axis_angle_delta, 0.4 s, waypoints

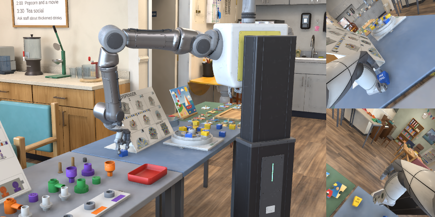R 485 -238 203, 0 0 -100, -72 -69 0, 35, tips 13 15 134, 16 86 135, 7 47 80, -11 43 71. L 252 539 28, 0 0 -100, -56 83 0, 19, tips 14 -25 134, 16 -73 136, 7 -47 80, -11 -44 71. Base. Camera -1527 1078 600, 90 -38 -20, -39 -92 0

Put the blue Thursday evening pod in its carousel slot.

right position: 0.0 0.0 0.0; thumb: 0.0 0.0 0.0; index: 0.0 0.0 0.0; middle: 0.0 0.0 0.0; ring: 0.0 0.0 -0.1
left position: 0.0 0.0 0.0; gripper: 0.3; thumb: 0.1 -1.3 -0.3; index: 0.1 1.1 -0.3; middle: 0.0 0.0 -0.6; ring: 0.0 0.0 -0.5
base: 0.0 0.0 0.0
